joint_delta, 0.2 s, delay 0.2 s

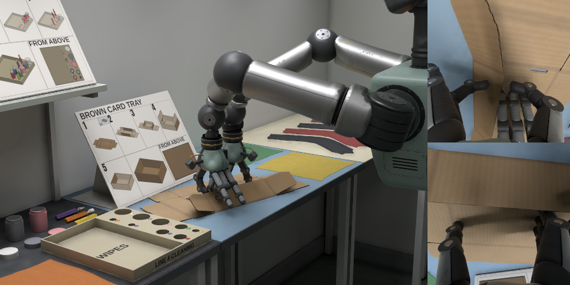R joints 110 3 -127 76 -59 27 85, 599 -35 18, 1 0 -100, 20 98 0, 126, tips 0 -76 145, 23 74 146, 0 74 147, -23 74 146. L joints 108 13 -119 81 -67 20 -40, 595 87 26, 1 -1 -100, 95 -30 1, 33, tips 0 28 129, 23 -101 130, 0 -23 130, -23 -101 130. Torso joints 615. Base. Camera -355 1613 646, 51 -82 -25, -85 -52 -1

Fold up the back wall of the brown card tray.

R498498500502501500499491t500506502i500499500m500499499r500498501 L515499501510488519467498t500500500i500498499m500501506r500498499 T499 B500500500
